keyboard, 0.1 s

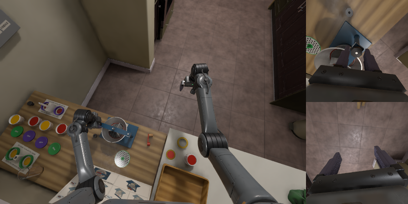R 239 744 382, 0 100 0, -100 0 4, 94. L -372 849 170, 0 100 0, -18 0 98, 41. Base. Camera 1014, 0 93 36, 100 0 0

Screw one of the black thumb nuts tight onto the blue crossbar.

L> q11
